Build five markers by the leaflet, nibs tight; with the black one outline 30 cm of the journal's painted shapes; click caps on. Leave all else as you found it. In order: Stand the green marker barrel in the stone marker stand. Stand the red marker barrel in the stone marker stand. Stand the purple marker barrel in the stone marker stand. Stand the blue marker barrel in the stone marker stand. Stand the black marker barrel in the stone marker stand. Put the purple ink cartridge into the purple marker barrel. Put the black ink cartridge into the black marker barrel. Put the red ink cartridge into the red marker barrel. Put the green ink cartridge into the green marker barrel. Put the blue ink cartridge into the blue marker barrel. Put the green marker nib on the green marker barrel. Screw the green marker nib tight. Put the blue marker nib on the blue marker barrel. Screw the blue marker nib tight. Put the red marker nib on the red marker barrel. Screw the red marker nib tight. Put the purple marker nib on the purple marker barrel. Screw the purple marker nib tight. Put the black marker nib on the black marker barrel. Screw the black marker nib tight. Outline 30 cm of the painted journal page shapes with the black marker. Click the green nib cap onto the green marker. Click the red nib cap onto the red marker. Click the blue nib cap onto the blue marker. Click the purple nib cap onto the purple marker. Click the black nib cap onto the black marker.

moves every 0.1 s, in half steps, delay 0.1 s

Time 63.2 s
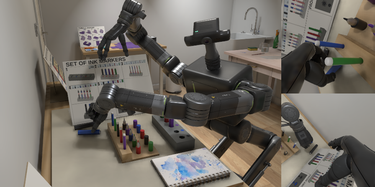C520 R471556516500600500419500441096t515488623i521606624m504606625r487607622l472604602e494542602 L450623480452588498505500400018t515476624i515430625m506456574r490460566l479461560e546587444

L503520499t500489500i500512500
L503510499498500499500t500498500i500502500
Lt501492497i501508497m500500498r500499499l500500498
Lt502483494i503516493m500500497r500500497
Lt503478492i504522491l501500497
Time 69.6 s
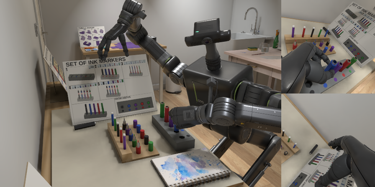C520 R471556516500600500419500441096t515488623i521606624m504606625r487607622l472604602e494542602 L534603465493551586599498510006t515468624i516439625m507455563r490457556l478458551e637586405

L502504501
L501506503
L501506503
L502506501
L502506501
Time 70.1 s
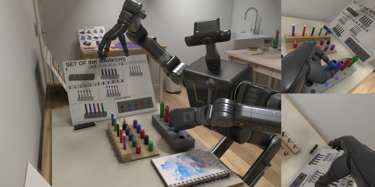C520 R471556516500600500419500441096t515488623i521606624m504606625r487607622l472604602e494542602 L534605465493552585599497510006t515468624i516439625m507455563r490457556l478458551e636586405

L502508501
L501508503
L502508501
L502508501
L502508501i501509498
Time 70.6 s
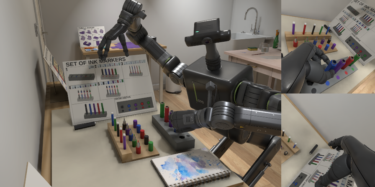C520 R471556516500600500419500441096t515488623i521606624m504606625r487607622l472604602e494542602 L534607465493552585599497510006t515468624i516439625m507455563r490457556l478458551e637587405

L501508503
L501508503
L502508501
L502508501
hold
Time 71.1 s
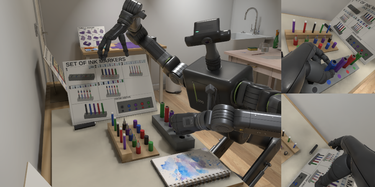C520 R471556516500600500419500441096t515488623i521606624m504606625r487607622l472604602e494542602 L534610465493552585599497510006t515468624i516438626m507455563r490457556l478458551e637588404

L502502501
hold
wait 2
Lt501494499i501505499
L501498503t499500500i500501500
Lt500501500i500499500
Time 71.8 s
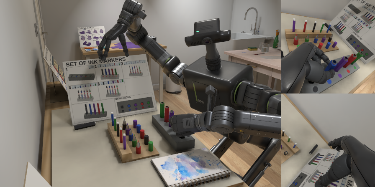C520 R471556516500600500419500441096t515488623i521606624m504606625r487607622l472604602e494542602 L534611465493552585599497510006t515468624i516438626m507455563r490457556l478458551e637588404

Lt500502500i500498500
Lt500502500i500498500
Lt500503500i500497500
Lt500504500i499496500m500501504r500501504l500501503
Lm500501506r500501503
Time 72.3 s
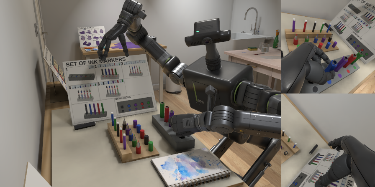C520 R471556516500600500419500441096t515488623i521606624m504606625r487607622l472604602e494542602 L534611465493552585599497510011t515471625i516435626m507455563r490457556l478458551e637588404

Lm500500506r500502507l501502506
Lt500501500m500500504r500501504
L503494490m499499504l500500503
L503490479m499500502r500500502l500500502e508492502
L495480468496504500500m500500502r500500502l500500502e496488500
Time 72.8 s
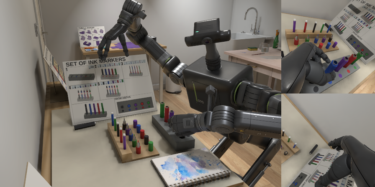C520 R471556516500600500419500441096t515488623i521606624m504606625r487607622l472604602e494542602 L534610464493552585599497510015t515474625i515432626m506456571r490459562l478460557e637588405

L483470465488510500500m500500502
L463466480481516501500r500500502
L442466498475520500500m500500502
L429468513470524500500
L423472524470524502500r500501501l500500501
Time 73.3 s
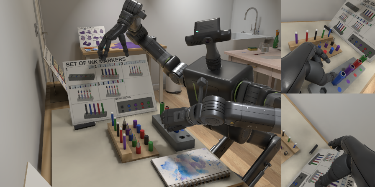C520 R471556516500600500419500441096t515488623i521606624m504606625r487607622l472604602e494542602 L525604459503563577600498498015t515474625i515432626m506456573r490459565l478461559e627583403

L424474531470524504500e385452514
L423478533469524506500e387456523
L425482532470524509500e392462530
L424484534470524509500e397464537
L426486535469524510500
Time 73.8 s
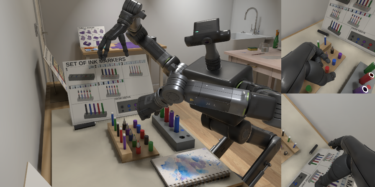C520 R471555516500600500419500441096t515488623i521606624m504606625r487607622l472604602e494542602 L506599465515582556597499477015t515474625i515432626m506456574r490460566l478461560e599572407

L425488537471524511500
L427488537473524512500
L427492537473524512500
L427496537472524514500e419480565
L429498538472524517500
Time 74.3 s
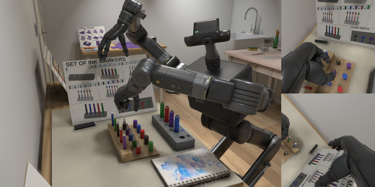C520 R471556516500600500419500441096t515488623i521606624m504606625r487607622l472604602e494542602 L486598473516594530590499456015t515474625i515432626m506456574r490460566l478461560e575566419

L430498539474524518500
L431502538474524518500
L431504538475522521500
L432508536475524521500
L434510537477524521500e448508574
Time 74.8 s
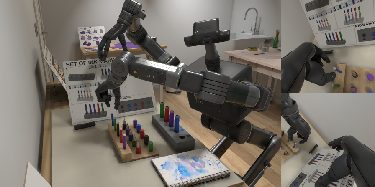C520 R471556517500600500419500441096t515488623i521606624m504606625r487607622l472604602e494542602 L467599482505600506579500439015t515474625i515432626m506456574r490460566l478461560e557564437

L434514537477524521500e450512578
L437518536478522524500e456516572
L441526534480522523500
L459518521486516517500
L484508509
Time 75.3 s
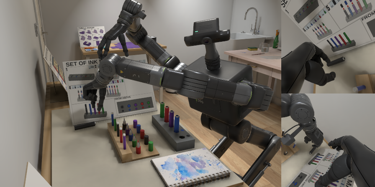C520 R471556517500600500419500441096t515488623i521606624m504606625r487607622l472604602e494542602 L450604490487598488565499424015t515474625i515432626m506456574r490460566l478461560e545568455

hold
hold
hold
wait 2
L505496498
hold
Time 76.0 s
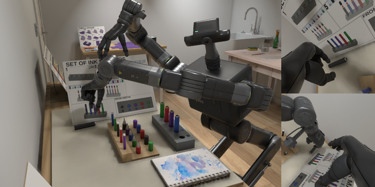C520 R471556516500600500419500441096t515488623i521606624m504606625r487607622l472604602e494542602 L449605490484598486564499423015t515474625i515432626m506456574r490460566l478461560e544569457

hold
L504498500
hold
hold
L483516511494510511500
L462536523487520520500
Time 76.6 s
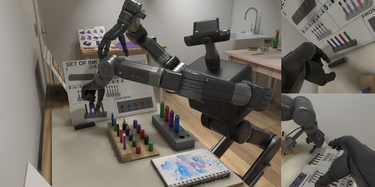C520 R471556516500600500419500441096t515488623i521606624m504606625r487607622l472604602e494542602 L449605490484598486563500423015t515474625i515432626m506456574r490460566l478461560e544569457

L458552527482524524500
L466554520484522525500
L479552514487520523500
L491546509489516519500
L497536505492510514500e500518488
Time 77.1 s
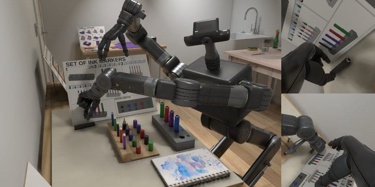C520 R471556516500600500419500441096t515488623i521606624m504606625r487607622l472604602e494542602 L439618495462590479548500412015t515474625i515432626m506456574r490460566l478461560e540578461

L499526502498506508500e498512495
L502512501e497510501
hold
L504498500499500502500
hold
